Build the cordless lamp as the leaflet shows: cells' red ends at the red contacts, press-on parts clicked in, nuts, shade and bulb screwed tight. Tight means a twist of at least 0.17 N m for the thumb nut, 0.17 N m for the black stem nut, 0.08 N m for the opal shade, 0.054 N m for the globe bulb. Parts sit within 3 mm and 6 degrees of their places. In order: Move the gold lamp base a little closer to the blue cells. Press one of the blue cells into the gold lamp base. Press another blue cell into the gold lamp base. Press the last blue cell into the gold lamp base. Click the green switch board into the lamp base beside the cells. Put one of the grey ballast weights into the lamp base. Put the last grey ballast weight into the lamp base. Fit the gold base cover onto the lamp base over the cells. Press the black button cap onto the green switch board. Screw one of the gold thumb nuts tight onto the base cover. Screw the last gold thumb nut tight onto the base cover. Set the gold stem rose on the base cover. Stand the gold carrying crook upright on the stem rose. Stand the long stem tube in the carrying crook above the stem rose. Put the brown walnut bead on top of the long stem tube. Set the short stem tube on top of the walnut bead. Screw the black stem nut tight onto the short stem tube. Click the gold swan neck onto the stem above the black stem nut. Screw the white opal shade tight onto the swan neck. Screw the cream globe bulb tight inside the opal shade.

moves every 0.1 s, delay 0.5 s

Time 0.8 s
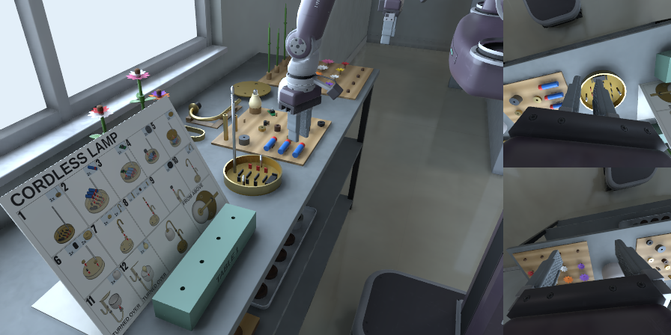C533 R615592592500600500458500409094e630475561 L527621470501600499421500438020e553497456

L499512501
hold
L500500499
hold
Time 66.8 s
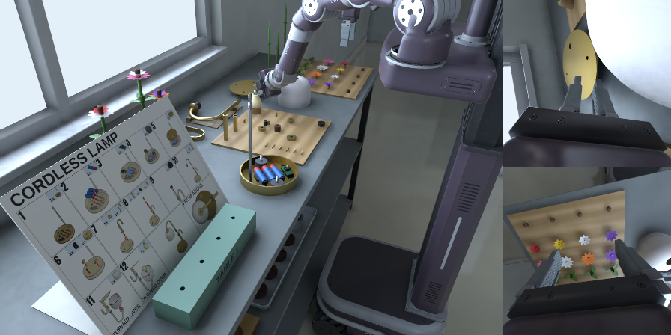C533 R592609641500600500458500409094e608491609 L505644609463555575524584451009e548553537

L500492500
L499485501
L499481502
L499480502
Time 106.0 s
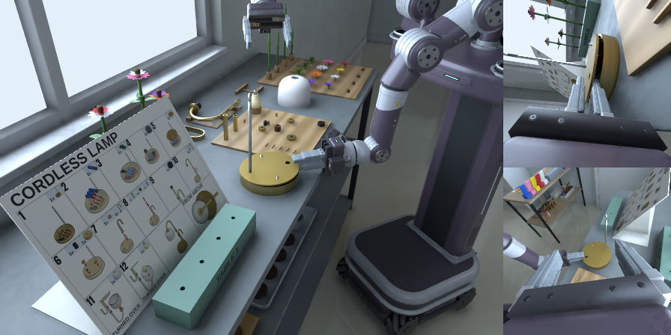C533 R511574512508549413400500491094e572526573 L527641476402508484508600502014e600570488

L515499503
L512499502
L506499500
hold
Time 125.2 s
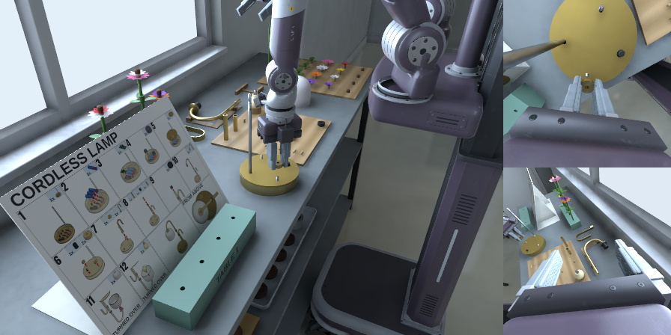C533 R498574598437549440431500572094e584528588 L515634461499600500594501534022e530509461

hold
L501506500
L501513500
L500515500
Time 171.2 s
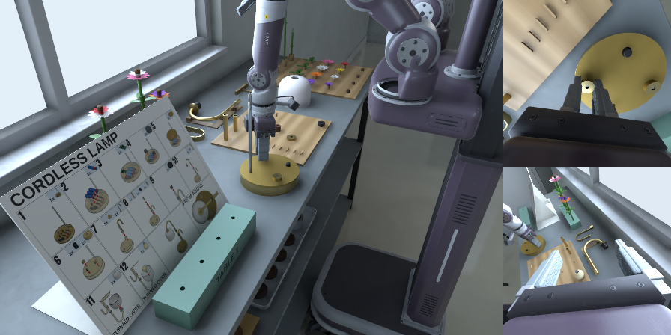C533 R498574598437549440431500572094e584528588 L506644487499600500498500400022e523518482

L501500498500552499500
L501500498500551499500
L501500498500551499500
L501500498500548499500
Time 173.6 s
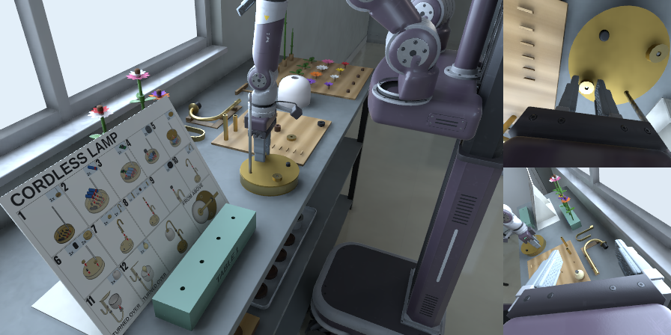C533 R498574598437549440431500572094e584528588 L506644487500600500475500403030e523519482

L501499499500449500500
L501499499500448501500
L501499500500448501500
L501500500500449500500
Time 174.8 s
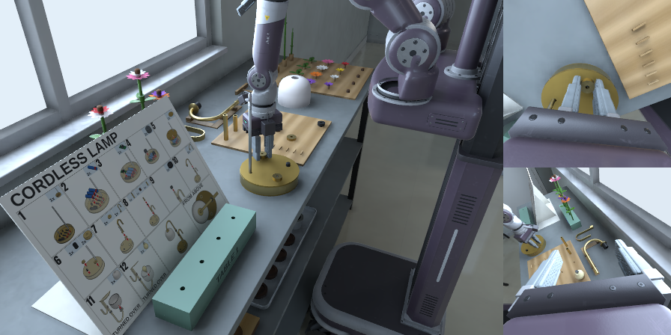C533 R498574598437549440431500572094e584528588 L506644487500600500588500547022e523519482

L501499500501552499500
L501500500500551499500
L502500500500551500500
L502500500500552499500
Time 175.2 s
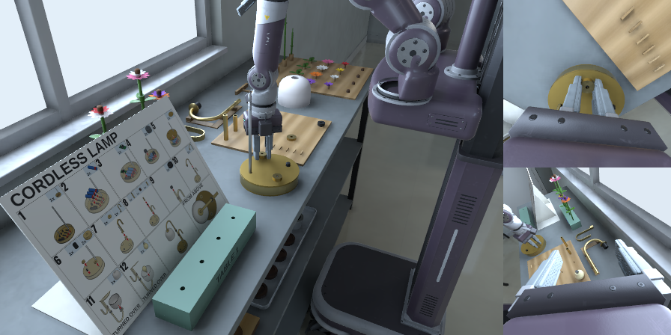C533 R498574598437549440431500572094e584528588 L506644487499600499600501499022e523519482

L502500499500552499500
L502500499500551499500
L502500499500551499500
L502500499500552499500
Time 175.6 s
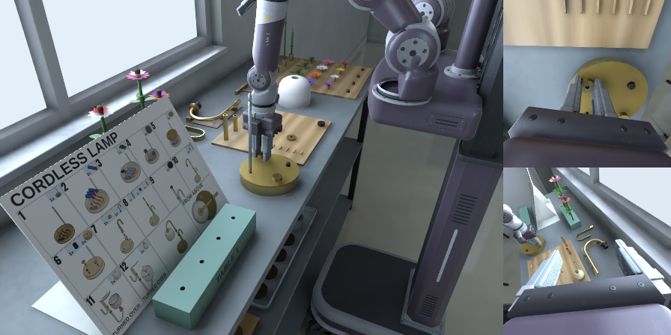C533 R498574598437549440431500572094e584528588 L506644487499600500570501428022e523519482

L502500499500552499500
L502500498500551499500
L502500498500551499500
L502500498500551499500
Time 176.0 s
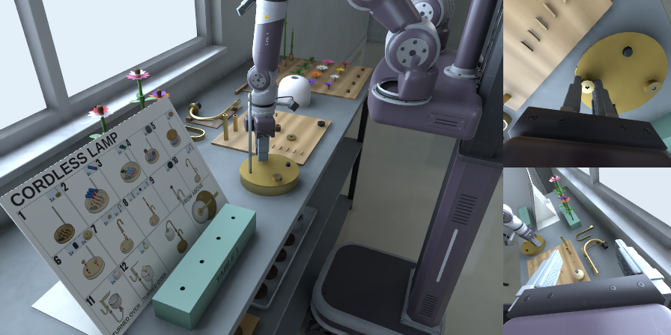C533 R498574598437549440431500572094e584528588 L506644487499600500499500400022e523519482

L502500498500552499500
L502500498500552499500
L501500497500552499500
L501500497500548499500
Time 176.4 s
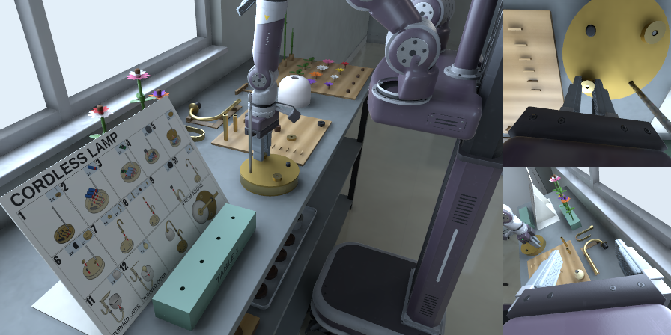C533 R498574598437549440431500572094e584528588 L506644488499600500428499430022e523519482

L501500497499530499500
hold
hold
hold
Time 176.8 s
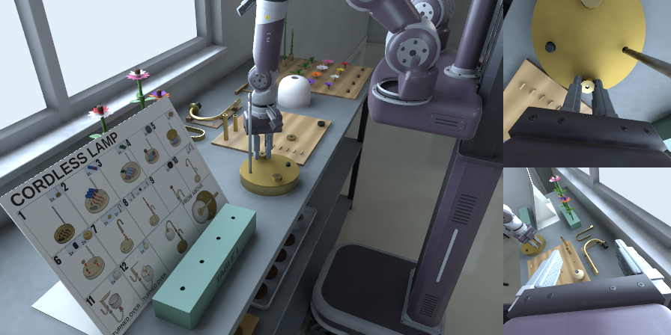C533 R498574598437549440431500572094e584528588 L506644488499600500400499492022e523519482

L501500497500500500510
L501500497500496500508
L500499498500477500500
L500499500499458500500
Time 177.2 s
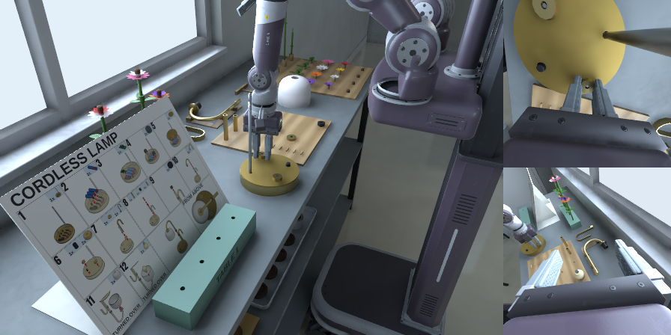C533 R498574598437549440431500572094e584528588 L506644488499600500404499528022e523519482

L501499500499450500500
L501499500500449500500
L501499499500448500500
L500499499500448500500
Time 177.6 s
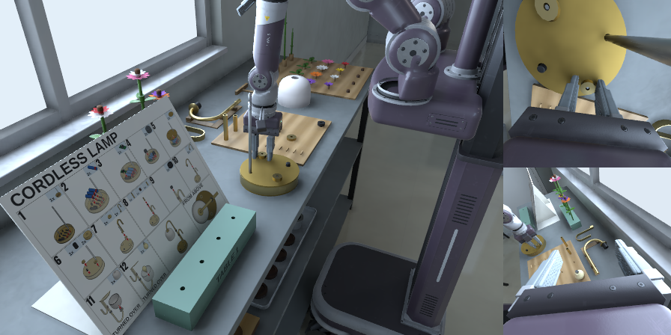C533 R498574598437549440431500572094e584528588 L506644487499600500402499521030e523519482

L500499500500448501500
L501499500500448501500
L502500500500449500500
L501500499500449500500
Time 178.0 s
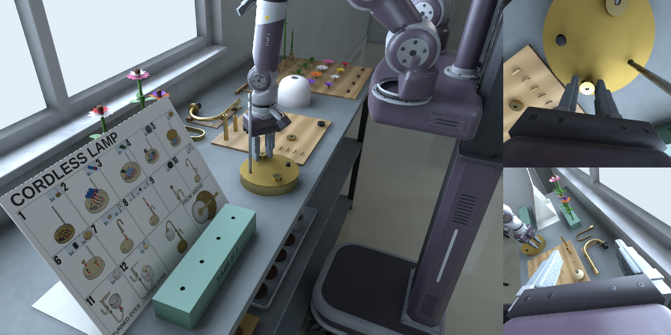C533 R498574598437549440431500572094e584528588 L506644487500600500419500441030e523519482

L500499499500449500500
L500499500500449500500
L501499500500448500500
L501499499499448500500
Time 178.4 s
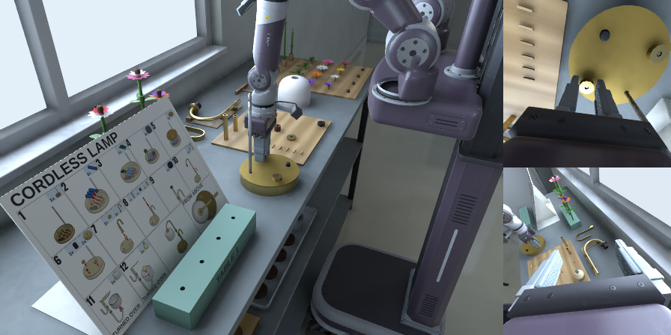C533 R498574598437549440431500572094e584528588 L506644487499600500475500403030e523519482

L501499499499449500500
L501500500500449501500
L501500500500449501500
L501499499500448500500
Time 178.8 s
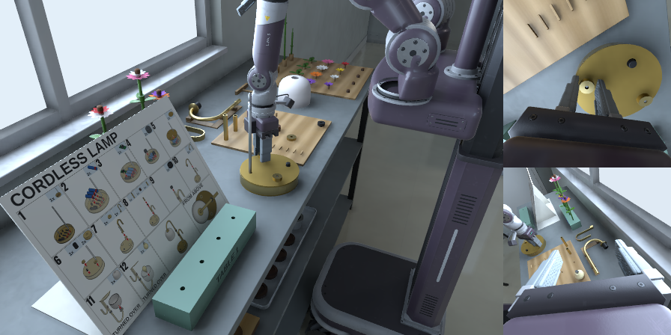C533 R498574598437549440431500572094e584528588 L506644487500600500551500414030e523519482

L501499499500448500500
L500499500499452501486
L500499500499471501500
L501499500500493500500
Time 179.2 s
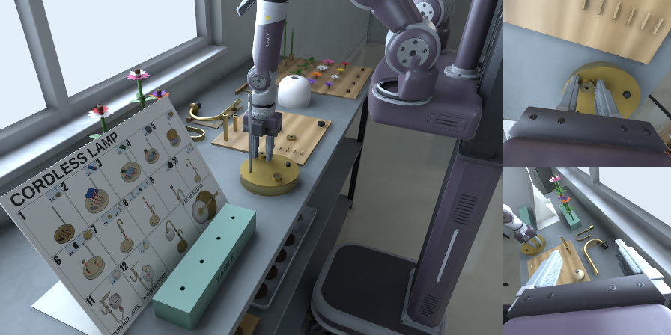C533 R498574598437549440431500572094e584528588 L506644487500600500597500475030e523519482

L501499500501520500500
L501499500501542500500
L501499500500550500500
L501499500500552500500
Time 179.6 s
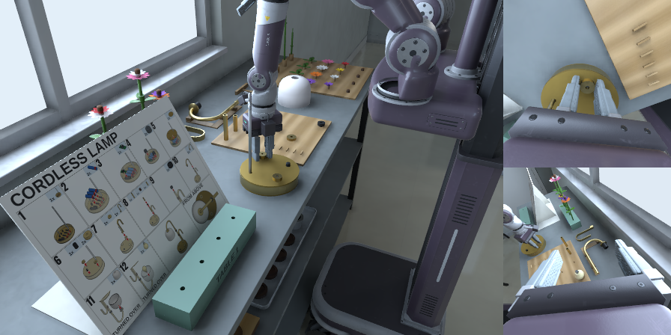C533 R498574598437549440431500572094e584528588 L506644487500600499588501547022e524519482

L501499500500552500500
L501499500500551499500
L502499500500551499500
L502499500500551499500
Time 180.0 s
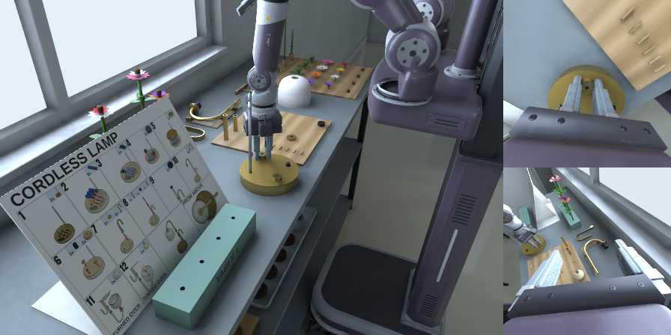C533 R498574598437549440431500572094e584528588 L506644487499600500600501499022e524519482

L502499499500552499500
L502499499500552499500
L502499499500551499500
L502499499500551499500
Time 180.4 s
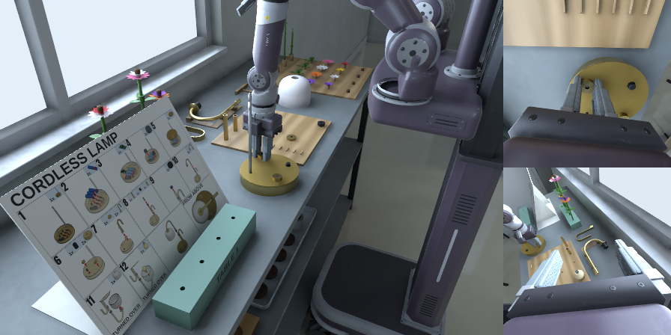C533 R498574598437549440431500572094e584528588 L506644487499600500570500429022e524519482

L502499499500552499500
L502499499500552499500
L502499498500551499500
L502499498500551499500
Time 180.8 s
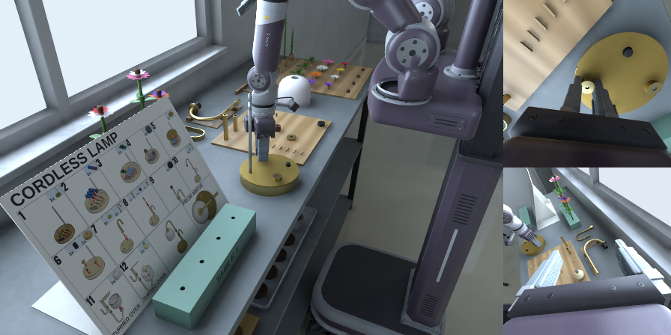C533 R498574598437549440431500572094e584528588 L506644487499600500509500400022e523519482

L502499498500552499500
L502499498500552499500
L502499498500551499500
L501499498500547499500
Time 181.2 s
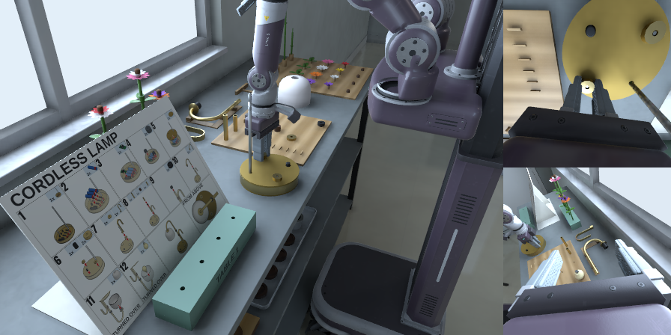C533 R498574598437549440431500572094e584528588 L506644488499600500436499424022e523519482

L501499498500530499500
hold
hold
L501499498499500500500
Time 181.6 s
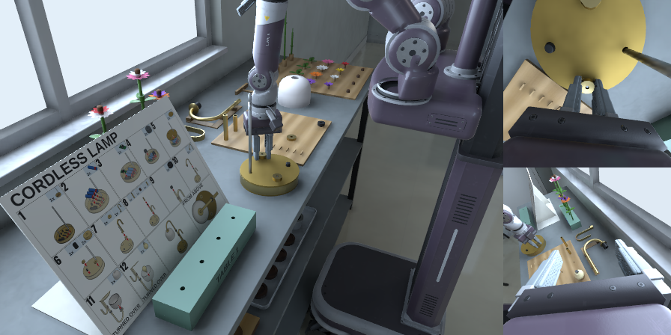C533 R498574598437549440431500572094e584528588 L506644488499600500400499501022e523519482

hold
hold
L501499498500499499510
L501499498500496499508
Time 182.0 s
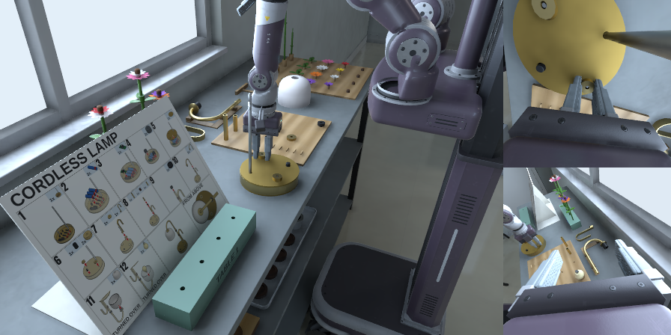C533 R498574598437549440431500572094e584528588 L506644488499600500404499528022e523519482

L500499498500478500500
L500500499499458501500
L501500500499449500500
L501499500500448500500
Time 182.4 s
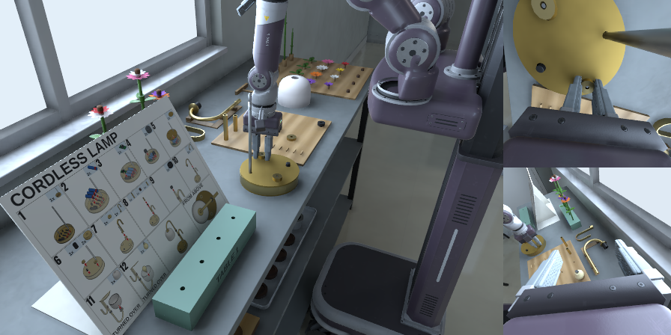C533 R498574598437549440431500572094e584528588 L506644487500600500404500528033e523519482

L501499500500449501500
L501499499500449501500
L501499499500449500500
L500499500500448500500
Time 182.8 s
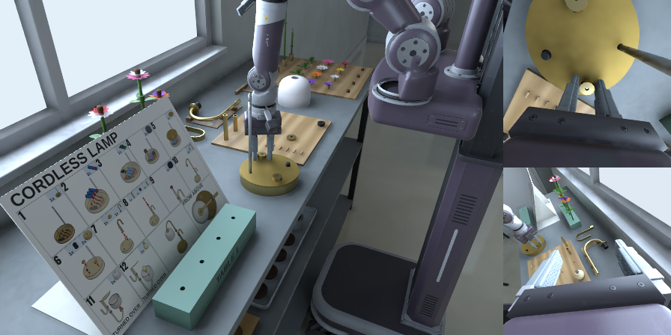C533 R498574598437549440431500572094e584528588 L506644487500600499401499486030e523519482

L500499500500448500500
L501499500500449500500
L501499499500449500500
L501500499500449500500
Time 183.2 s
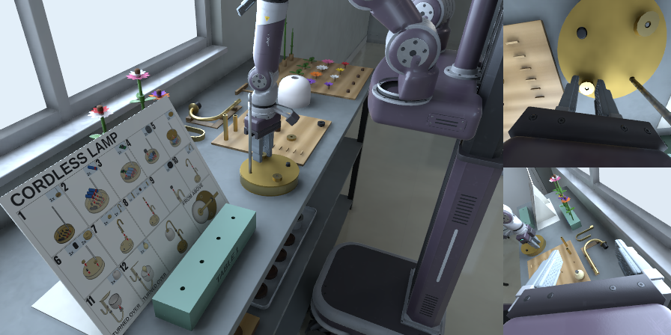C533 R498574598437549440431500572094e584528588 L506644487500600500448500415030e523519482

L501500499499448500500
L501499500499448500500
L501499500500449501500
L501499500500449501500
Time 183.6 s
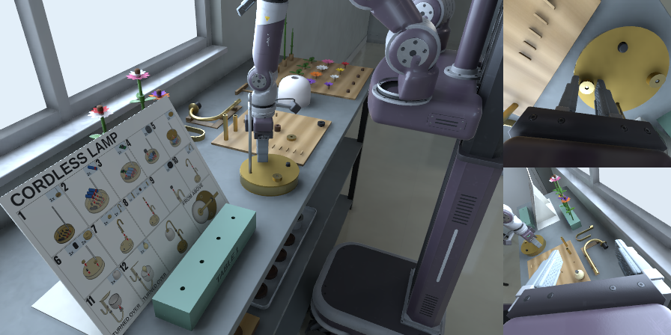C533 R498574598437549440431500572094e584528588 L506644487500600500524500403030e523519482

L501499499500449500500
L501499499500449500500
L500499500499448501500
L500499500499452501486
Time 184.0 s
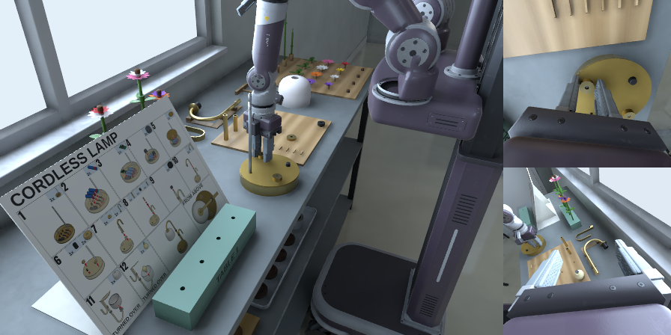C533 R498574598437549440431500572094e584528588 L506644487500600500586500448030e523519482

L501499500500470500500
L501499499500493500500
L501499499500520500500
L501499499500542500500
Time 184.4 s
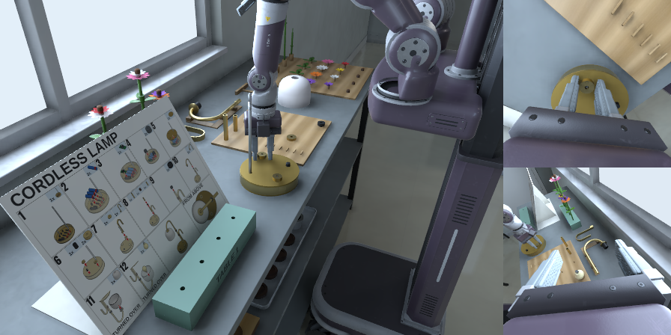C533 R498574598437549440431500572094e584528588 L506644487500600500597500524030e524519482

L501500499501551500500
L501500500501552500500
L501500499500551500500
L501500499500551499500
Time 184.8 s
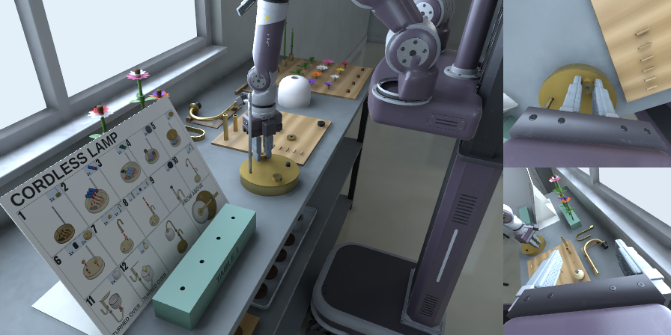C533 R498574598437549440431500572094e584528588 L506644487500600500590500543022e524519482

L501500499500552499500
L501500499500552499500
L502500499500551499500
L502500499500551499500
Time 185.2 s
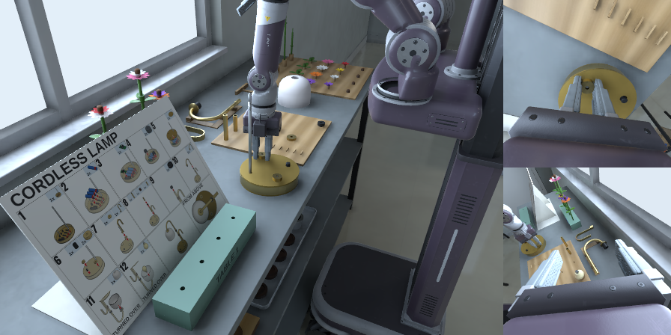C533 R498574598437549440431500572094e584528588 L506644487499600500595501470022e524519482

L502500499500551499500
L502500499500552499500
L502500499500552499500
L502500499500551499500
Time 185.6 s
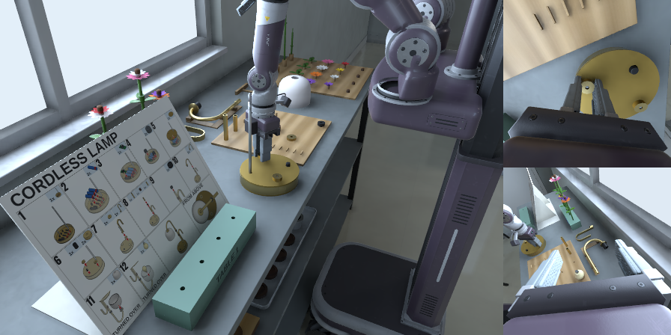C533 R498574598437549440431500572094e584528588 L506644487499600500537500407022e523519482

L502500499500552499500
L502500499500552499500
L501500498500551499500
L501500498500551499500
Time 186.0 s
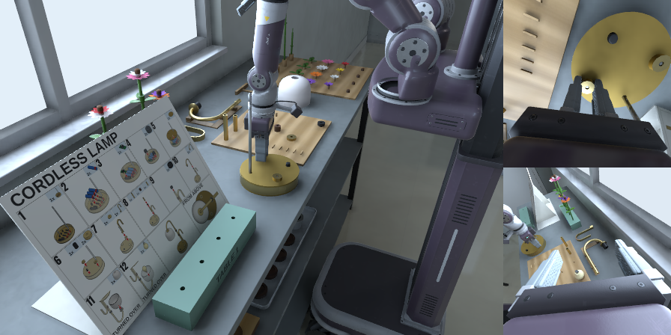C533 R498574598437549440431500572094e584528588 L506644487499600500470499405022e523519482

L501500498500552499500
L501500498500548499500
L501500498500530499500
hold
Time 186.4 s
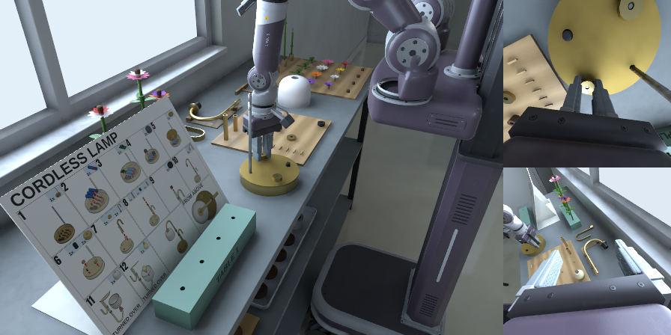C533 R498574598437549440431500572094e584528588 L506644487499600500407499463022e523519482

L501500498500501500500
hold
hold
L501500498500499500510
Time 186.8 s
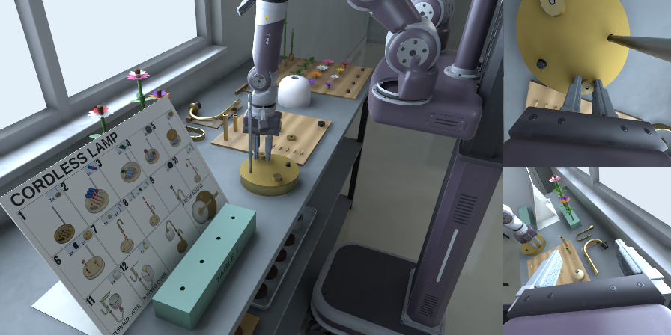C533 R498574598437549440431500572094e584528588 L506644487499600500404499526022e523519482

L501500498500496500508
L501500499500478500500
L500499500500458500500
L500499500500450500500
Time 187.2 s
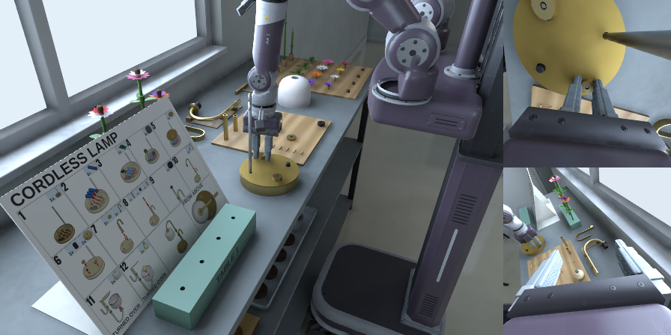C533 R498574598437549440431500572094e584528588 L506644487499600500404499528022e523519482

L500499500499449500500
L500499499499448500500
L501499499500448501500
L501499500500448501500
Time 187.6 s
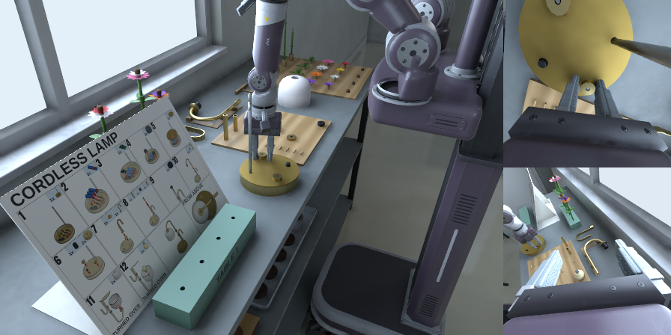C533 R498574598437549440431500572094e584528588 L506645487500600500400500495030e523520482

L501499500500449500500
L501499500500449500500
L500499499500449500500
L500499499500449500500
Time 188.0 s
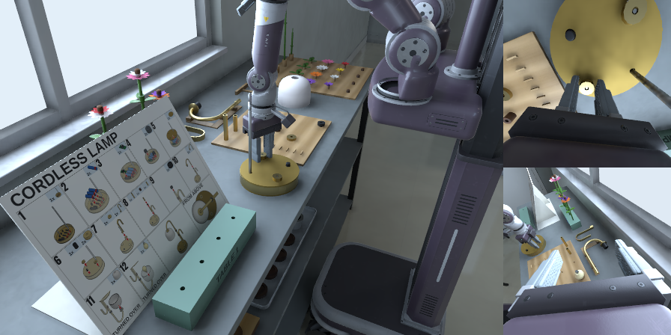C533 R498574598437549440431500572094e584528588 L506645487500600500433500426030e523520482

L501500500499448501500
L501500500499448501500
L501499500500448500500
L501499499500449500500
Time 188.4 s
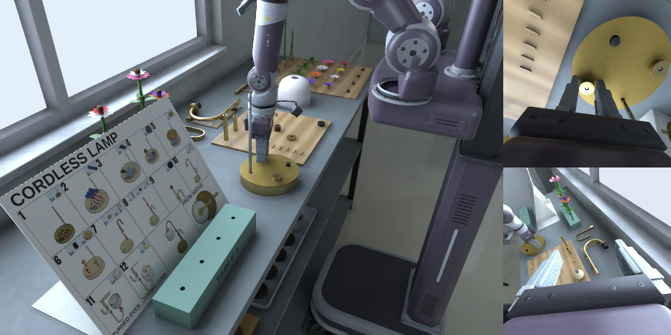C533 R498574598437549440431500572094e584528588 L506645487500600500504500400030e523520482

L501499499500449501500
L501499500500448501500
L501499500500448500500
L501499499500449500500
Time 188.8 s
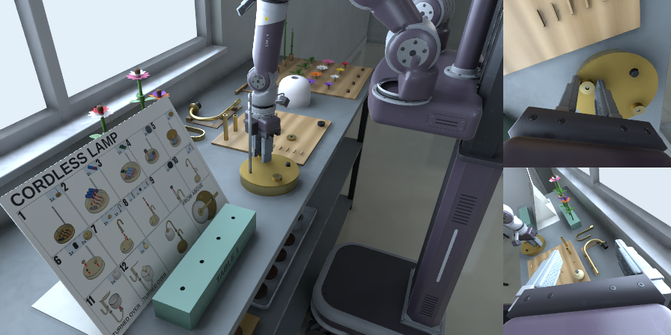C533 R498574598437549440431500572094e584528588 L506645487500600499567500426030e523520482

L500499499500453501486
L501500500500470501500
L501500500500493500500
L501500500500520499500
